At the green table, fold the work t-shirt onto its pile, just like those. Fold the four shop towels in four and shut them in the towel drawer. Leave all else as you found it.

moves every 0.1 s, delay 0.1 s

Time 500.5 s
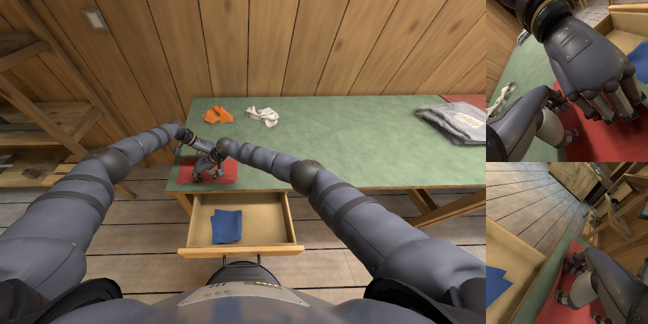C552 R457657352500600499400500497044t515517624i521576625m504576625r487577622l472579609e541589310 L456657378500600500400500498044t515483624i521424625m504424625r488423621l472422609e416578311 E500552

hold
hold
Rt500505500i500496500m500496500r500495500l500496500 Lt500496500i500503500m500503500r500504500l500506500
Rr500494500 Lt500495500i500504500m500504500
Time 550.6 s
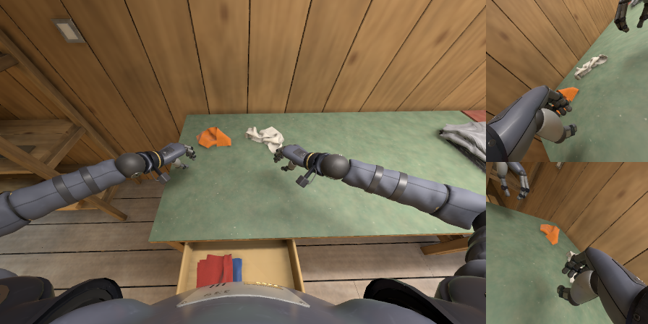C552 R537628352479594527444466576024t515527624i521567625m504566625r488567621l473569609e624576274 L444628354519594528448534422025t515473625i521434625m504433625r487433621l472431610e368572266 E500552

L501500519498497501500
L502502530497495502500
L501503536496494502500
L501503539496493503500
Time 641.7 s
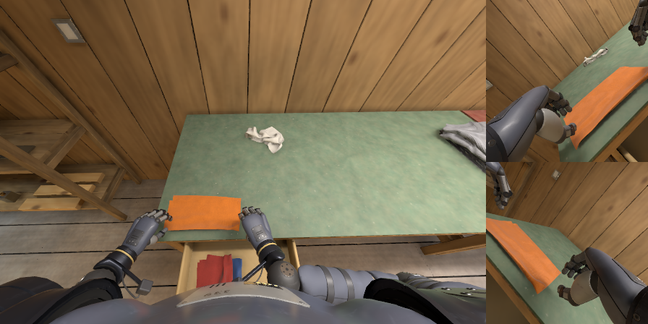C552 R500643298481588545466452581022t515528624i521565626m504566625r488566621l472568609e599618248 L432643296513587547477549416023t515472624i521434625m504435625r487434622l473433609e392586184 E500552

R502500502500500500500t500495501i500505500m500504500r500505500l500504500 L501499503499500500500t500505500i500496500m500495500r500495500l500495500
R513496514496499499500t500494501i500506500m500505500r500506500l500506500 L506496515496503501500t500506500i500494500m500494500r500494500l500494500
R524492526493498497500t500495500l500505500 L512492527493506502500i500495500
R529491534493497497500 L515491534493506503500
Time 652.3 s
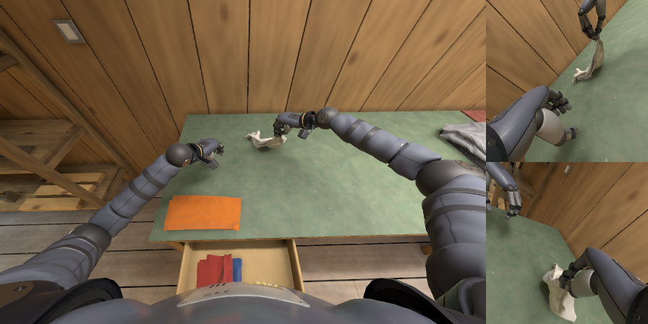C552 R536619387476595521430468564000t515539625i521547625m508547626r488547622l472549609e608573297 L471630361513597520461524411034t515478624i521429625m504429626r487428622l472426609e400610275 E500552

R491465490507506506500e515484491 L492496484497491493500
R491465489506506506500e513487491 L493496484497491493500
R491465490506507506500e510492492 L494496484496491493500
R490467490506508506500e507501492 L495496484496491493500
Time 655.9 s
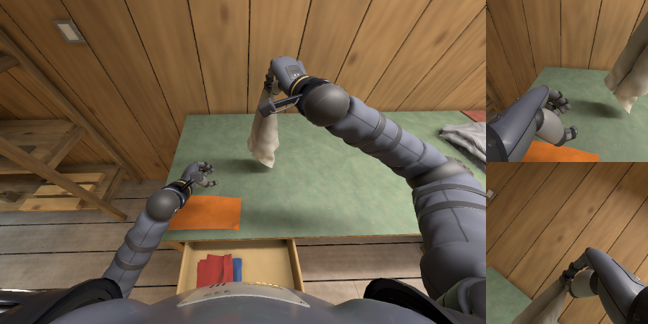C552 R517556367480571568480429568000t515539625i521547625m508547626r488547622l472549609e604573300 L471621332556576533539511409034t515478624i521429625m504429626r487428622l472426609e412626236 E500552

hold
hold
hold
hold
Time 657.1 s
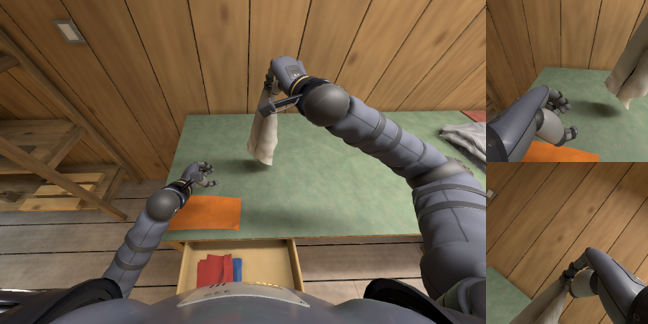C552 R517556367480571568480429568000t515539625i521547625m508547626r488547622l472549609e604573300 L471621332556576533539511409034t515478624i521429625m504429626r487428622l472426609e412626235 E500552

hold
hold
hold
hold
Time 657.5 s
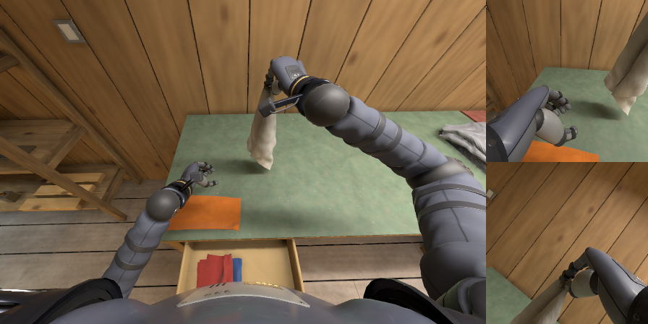C552 R517556367480571568480429568000t515539625i521547625m508547626r488547622l472549609e604573300 L471621332556576533539511409034t515478624i521429625m504429626r487428622l472426609e412626235 E500552

hold
hold
hold
hold
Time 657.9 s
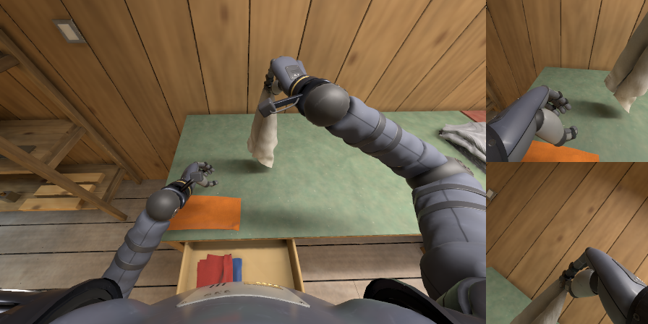C552 R517556367480571568480429568000t515539625i521547625m508547626r488547622l472549609e604573300 L471621332556576533539511409034t515478624i521429625m504429626r487428622l472426609e412626235 E500552

hold
hold
hold
hold
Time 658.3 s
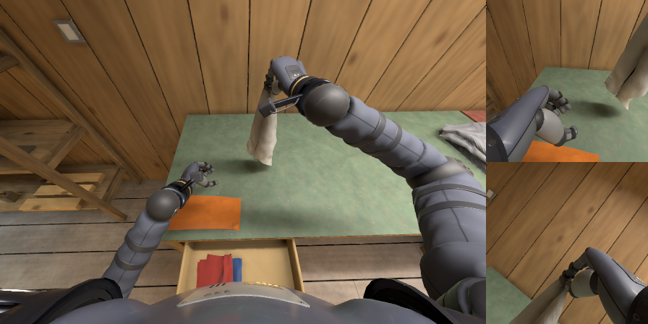C552 R517556367480571568480429568000t515539625i521547625m508547626r488547622l472549609e604573300 L471621332556576533539511409034t515478624i521429625m504429626r487428622l472426609e412626235 E500552

hold
hold
hold
hold
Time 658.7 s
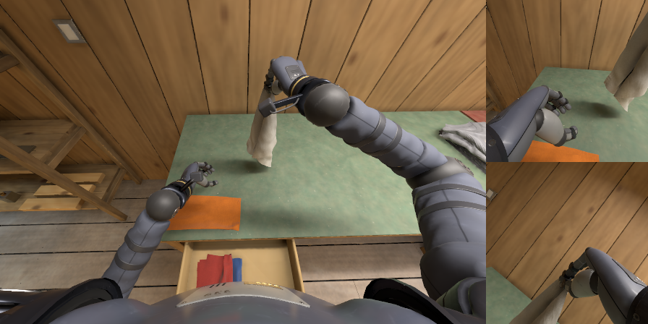C552 R517556367480571568480429568000t515539625i521547625m508547626r488547622l472549609e604573300 L471621332556576533539511409034t515478624i521429625m504429626r487428622l472426609e412626235 E500552

hold
hold
hold
hold
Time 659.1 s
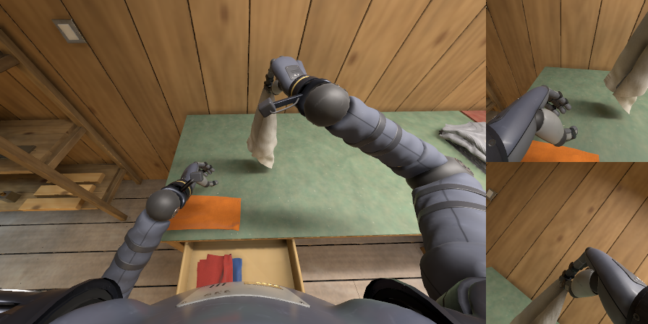C552 R517556367480571568480429568000t515539625i521547625m508547626r488547622l472549609e604573300 L471621332556576533539511409034t515478624i521429625m504429626r487428622l472426609e412626235 E500552

hold
hold
hold
hold
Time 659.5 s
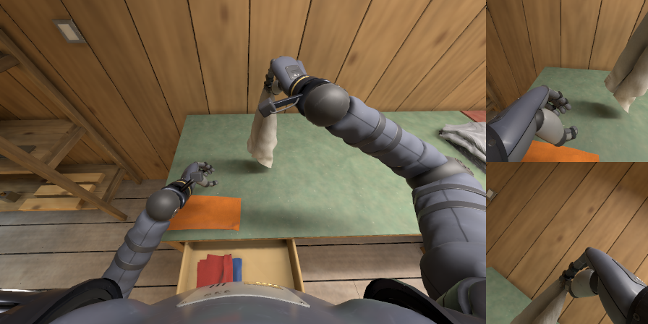C552 R517556367480571568480429568000t515539625i521547625m508547626r488547622l472549609e604573300 L471621332556576533539511409034t515478624i521429625m504429626r487428622l472426609e412626235 E500552

hold
hold
hold
hold
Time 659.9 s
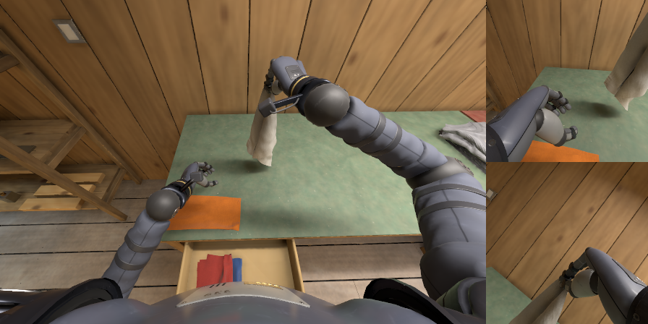C552 R517556367480571568480429568000t515539625i521547625m508547626r488547622l472549609e604573300 L471621332556576533539511409034t515478624i521429625m504429626r487428622l472426609e412626235 E500552

hold
hold
hold
hold
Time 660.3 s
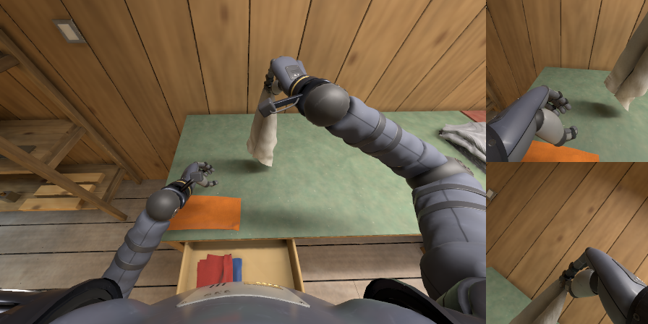C552 R517556367480571568480429568000t515539625i521547625m508547626r488547622l472549609e604573300 L471621332556576533539511409034t515478624i521429625m504429626r487428622l472426609e412626235 E500552

hold
hold
hold
hold
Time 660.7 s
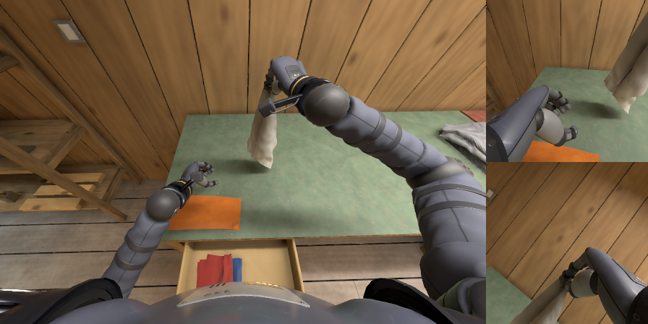C552 R517556367480571568480429568000t515539625i521547625m508547626r488547622l472549609e604573300 L471621332556576533539511409034t515478624i521429625m504429626r487428622l472426609e412626235 E500552

hold
R500500500500497500500 L500499501500500499500
R501499500500493500500 L500498502500501498500
R502499500500490500500 L501496503500502497500
R502499500500487500500 L501495504501503496500
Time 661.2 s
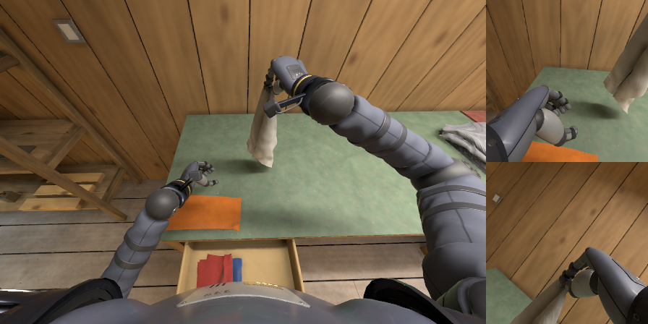C552 R517556367474571566474429566000t515539625i521547625m508547626r488547622l472549609e607572298 L471620333558575532538510408034t515478624i521429625m504429626r487428622l472426609e411626236 E500552

R502500500500485500500 L501495505501503496500
R502499500500485500500 L501495505500503496500
R501499499500485501500 L501495505500503496500
R501499500500485501500 L501495505501503496500
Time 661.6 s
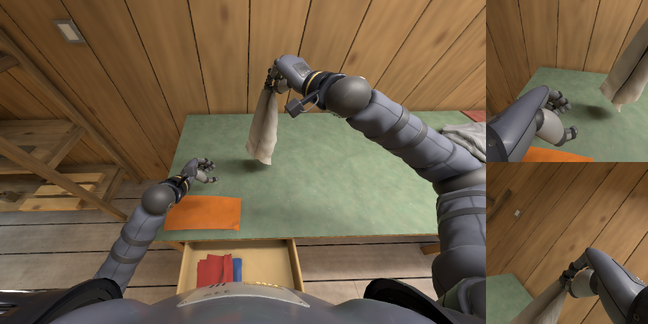C552 R517556366462571560462430560000t514539625i521547625m508547626r488547622l472549609e613570294 L472618335563571530535508407034t515478624i521429625m504429626r487428622l472426609e410625238 E500552

R501499500500485500500 L502496505501503496500
R501499500500485500500 L502496505500503496500
R502499500500485500500 L502496505500503496500
R502499500500485500500 L502495505500503496500
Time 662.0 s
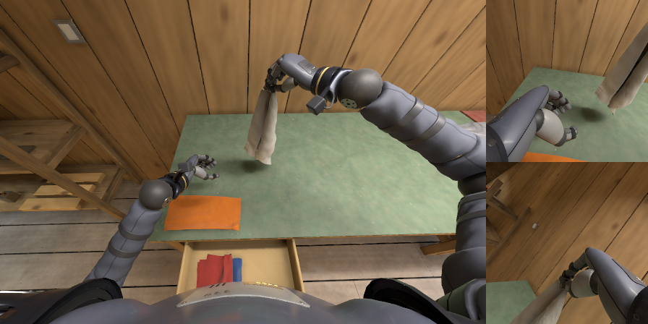C552 R517556366449571548448430548000t514539625i521547624m508548626r488547622l472549609e619562289 L473616337569567527531507405034t515478624i521429625m504429626r487428622l472426609e407624241 E500552

R502499501500486500500 L502495506500503496500
R501499501500486501500e497503503 L501496506500502496500
R500499500500485501500 L502496505501502496500
R500500500500484500500 L503496505501503496500
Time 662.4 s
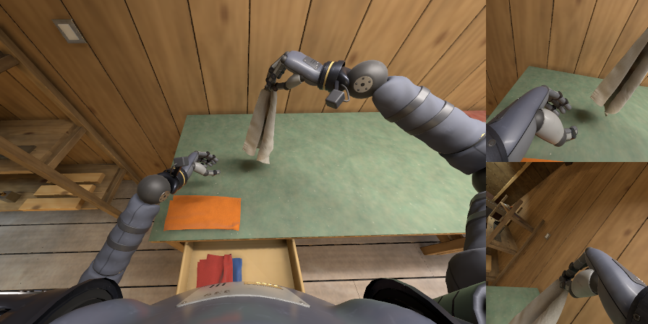C551 R518555366441571539441429539000t514539625i521546624m508548626r488547622l472549609e619559289 L474614339573563525528505404034t515478624i521429625m504429626r487428622l472426609e406623243 E500552

R500499500500484500500 L503496506500503496500
R500499500500485500500 L502495506500503496500
R500499500500485500500 L503496505500503496500
R500499500500485500500 L503496505500503496500
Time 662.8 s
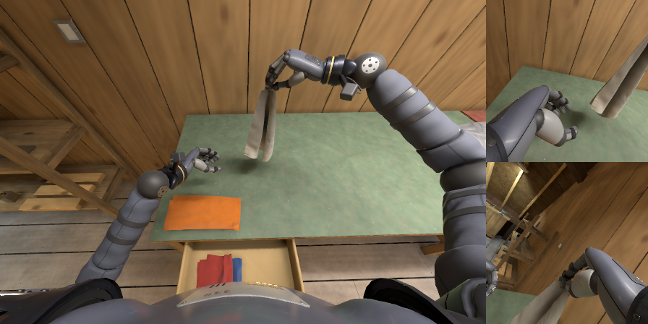C552 R518555366434571525434429525000t513539625i521546624m508548627r488547622l472549609e614567293 L475612341578559522524504403034t515478624i521429625m504429626r487428622l472426609e405623246 E500552

R500499500500485500500 L504496506499503496500
R500499500500485500500 L504496506499503496500
R500499501500485500500 L504495506500503496500
R500499500500485500500e483496515 L504496506500503496500
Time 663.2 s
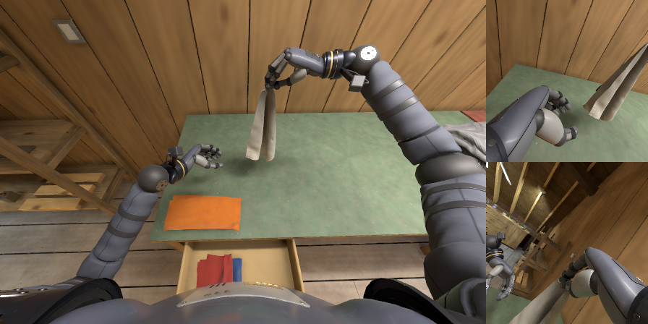C552 R517554365430570509430429509000t513539625i521546624m508549627r488547622l472549609e607570299 L477610344582554518520502402034t515478624i521429625m504429626r487428622l472426609e404622249 E500552

R500499500500485500500 L504496506500503496500
R500499501500486500500 L504496505500503496500
R500499501500487499500 L504496505499503497500
R500499500500489499500 L504497505499503498500
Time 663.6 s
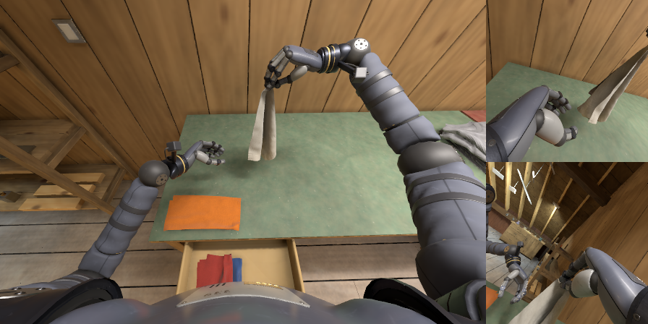C552 R517554365429570494430429495000t513539625i521546624m508549627r488547622l472549609e599568306 L479608346586549514516501401034t515478624i521429625m504429626r487428622l472426609e404621252 E500552

R499500500500491500500 L503498504500502498500
R499500500500494500500 L502498502500501498500
R500499500500497500500
L500499500
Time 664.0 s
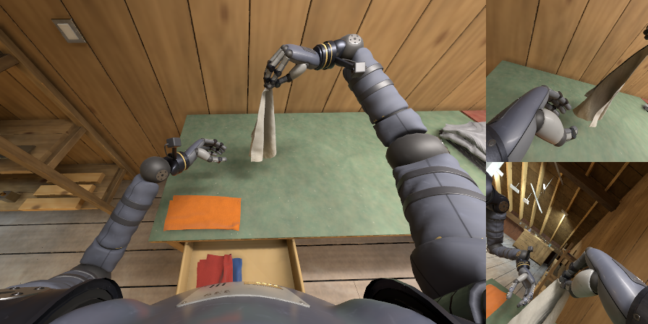C552 R517554365430570486431429487000t513539625i521546624m508549627r488547622l472549609e593566310 L481607347588547511513500401034t515478624i521429625m504429626r487428622l472426609e404620255 E500552

hold
hold
hold
hold
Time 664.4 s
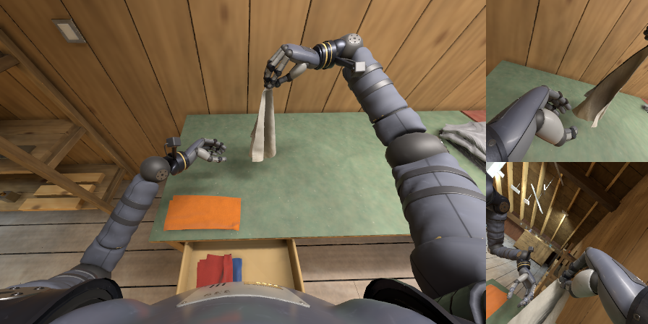C552 R517554365430570486431429486000t513539625i521546624m508549627r488547622l472549609e592565310 L480607347588547511513500401034t515478624i521429625m504429626r487428622l472426609e404620255 E500552

hold
hold
hold
hold
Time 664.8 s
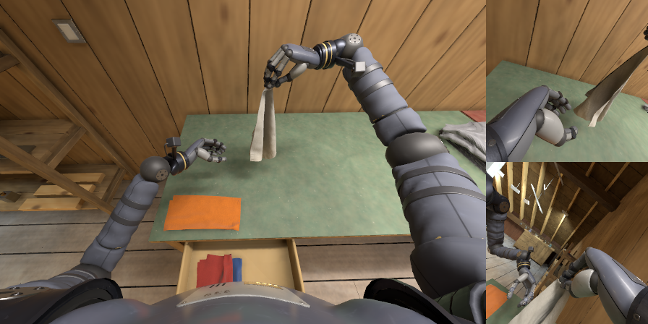C552 R517554365430570486431429486000t513539625i521546624m508549627r488547622l472549609e592565310 L480607347588547512513500401034t515478624i521429625m504429626r487428622l472426609e404620255 E500552

hold
hold
hold
hold
hold
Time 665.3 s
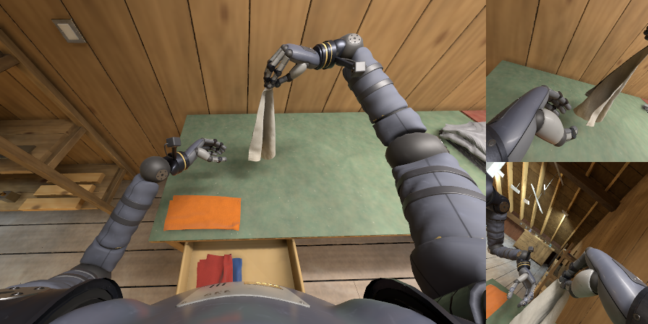C552 R517554365430570486431429486000t513539625i521546624m508549627r488547622l472549609e592565310 L480607347588547511513500401034t515478624i521429625m504429626r487428622l472426609e404620255 E500552

hold
hold
hold
hold
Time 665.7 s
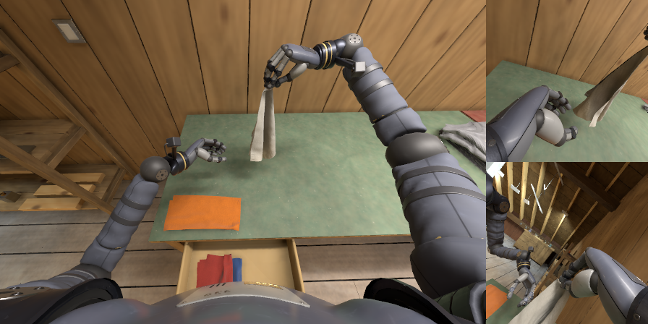C552 R517554365430570486431429486000t513539625i521546624m508549627r488547622l472549609e592565310 L480607347588547511513500401034t515478624i521429625m504429626r487428622l472426609e404620255 E500552

hold
hold
hold
hold
L507500501500501500500
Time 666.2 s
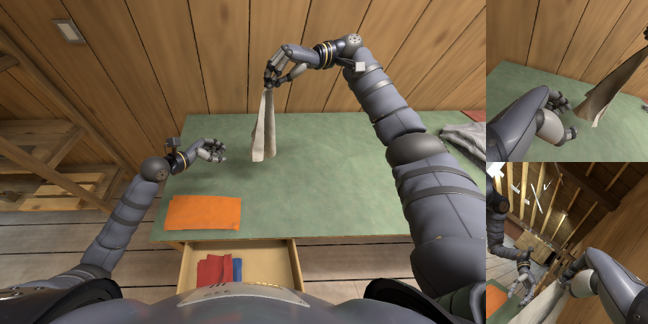C552 R517554365430570486431429486000t513539625i521546624m508549627r488547622l472549609e592565310 L480607347588547511513500401034t515478624i521429625m504429626r487428622l472426609e404620255 E500552

L513501503500502499500
L520503504500502498500
L524504504501502498500
L527504504501502499500
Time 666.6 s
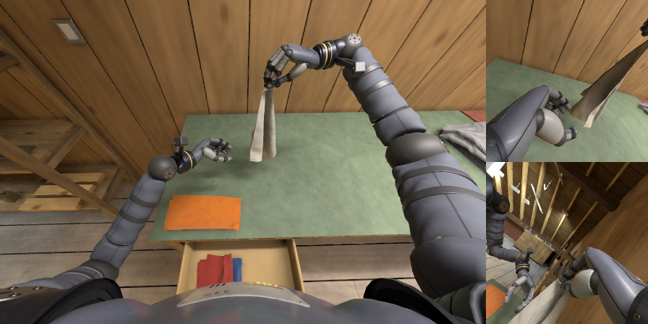C552 R517554365430570486431429486000t513539625i521546624m508549627r488547622l472549609e592565310 L487608349589545509511500401034t515478624i521429625m504429626r487428622l472426609e407621257 E500552

L527505504500502499500
L526506503
L526508503500501499500
L525509503
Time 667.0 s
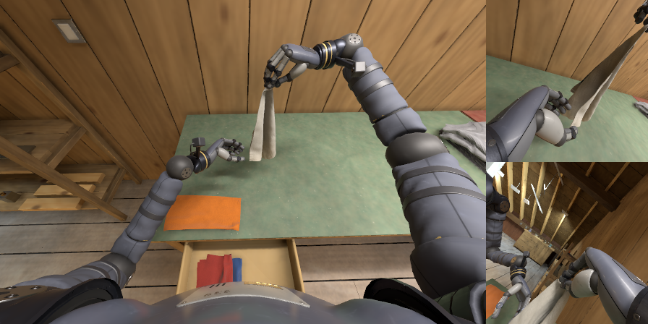C552 R517554365430570486431429486000t513539625i521546624m508549627r488547622l472549609e592565310 L498610350589544507508500400034t515478624i521429625m504429626r487428622l472426609e415624261 E500552

L525510502
L522510501
L519510501
L513508501
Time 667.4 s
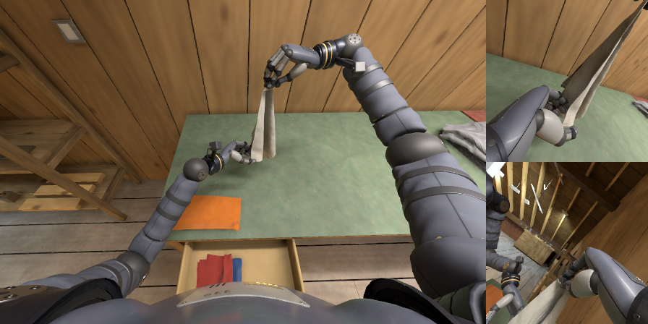C552 R517554365430570486431429486000t513539625i521546624m508549627r488547622l472549609e592565310 L509615351590544507508500400034t515478624i521429625m504429626r487428622l472426609e425627262 E500552

L509506500
hold
hold
L500500500
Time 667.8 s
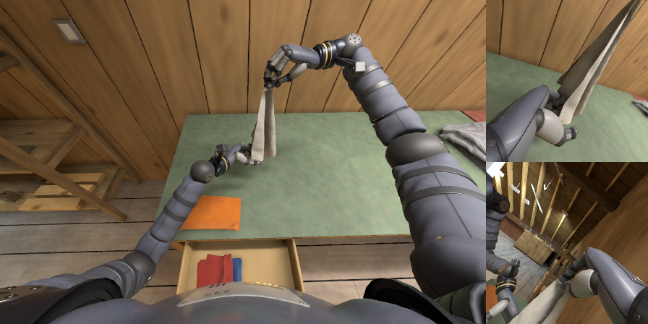C552 R517554365430570486431429486000t513539625i521546624m508549627r488547622l472549609e592565310 L512617351590544507508500400034t515478624i521429625m504429626r487428622l472426609e427627262 E500552

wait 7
Lt500495500i500505500m500505500r500505500l500505500
hold
Li500505500m500506500r500505500l500505500
Lt500496500i500505500m500506500r500505500l500505500
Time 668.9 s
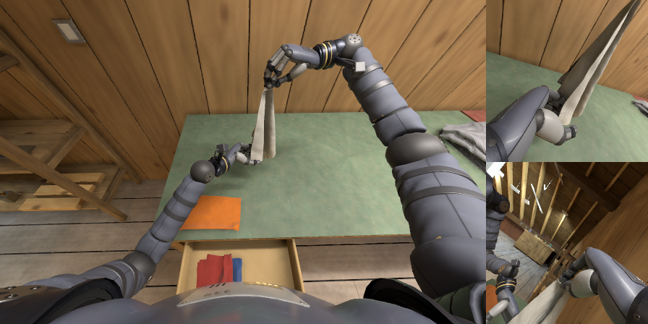C552 R517554365430570486431429486000t513539625i521546624m508549627r488547622l472549609e592565310 L512617351590544507508500400026t515474624i521433625m504433626r487432622l472431609e428627262 E500552

Lt500497500i500505500m500506500r500505500l500505500
Lt500497500i500505500m500506500r500505500l500505500
Lt500496500i500506500m500506500r500505500l500506500
Li500505500m500506500r500505500l500506500
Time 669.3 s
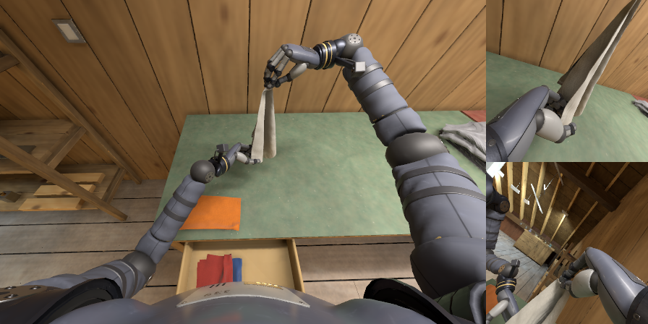C552 R517554365430570486431429486000t513539625i521546624m508549627r488547622l472549609e592565310 L512617351590544507508500400016t515470624i521439626m504440626r487438622l472436609e428627262 E500552

Lt500496500i500506500m500506500r500505500l500506500
Lt500496500i500506499m500506499r500506500l500506500
Lt500496500i500506499m500506499r500506500l500506500
Lt500496500i500505500m500505500r500506500l501506500
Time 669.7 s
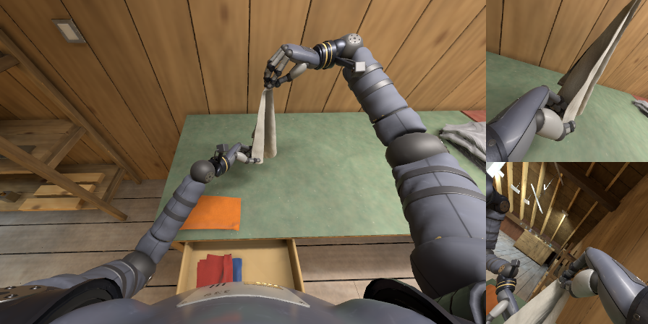C552 R517554365430570486431429486000t513539625i521546624m508549627r488547622l472549609e592565310 L512617351590544507508500400006t515466624i521445626m504446626r487444622l472443609e428627262 E500552

Lt500496500i500504500m500504500r500506500l501506500
Lt500495500i500504499m500504500r500506500
Lt500495500i500505499
Lt500493500
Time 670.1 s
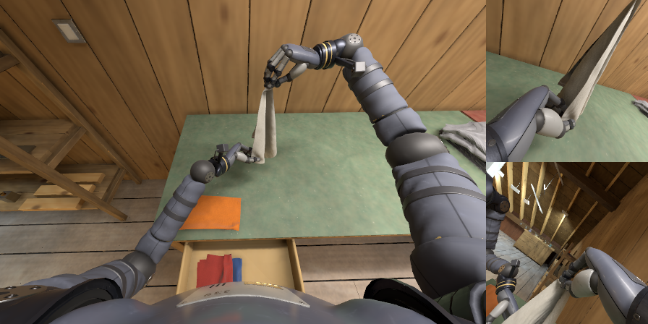C552 R517554365430570486431429486000t513539625i521546624m508549627r488547622l472549609e592565310 L512617351590544507508500400000t515464625i521449626m504451626r487451622l473450610e428627262 E500552

Lt500491497m500503498
Lt502478491i498512495m500507496
Lt504466484i497519492m501511494
Lt505463481i498521490m501511494
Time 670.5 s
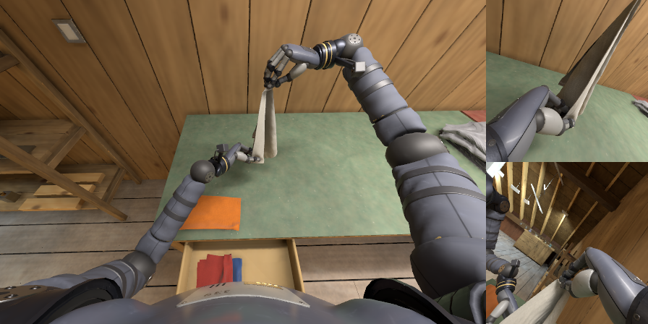C552 R517554365430570486431429486000t513539625i521546624m508549627r488547622l472549609e592565310 L512617351590544507508500400000t515462625i521449626m504451626r487453622l473451610e428627262 E500552

hold
Lt505465482
hold
hold
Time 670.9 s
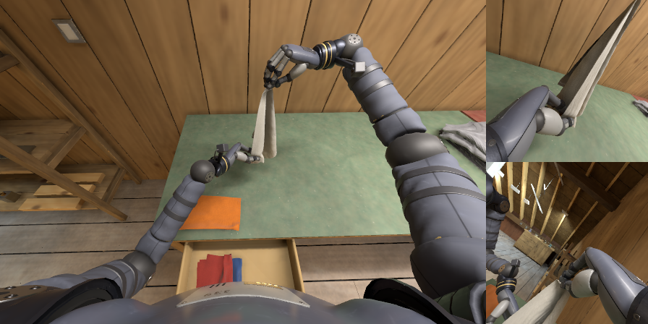C552 R517554365430570486431429487000t513539625i521546624m508549627r488547622l472549609e592565310 L512617351590544507508500400000t514460624i521450626m508452626r487453622l473451610e428627262 E500552

hold
hold
hold
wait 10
R504500500501503500500 L499500500500500501500
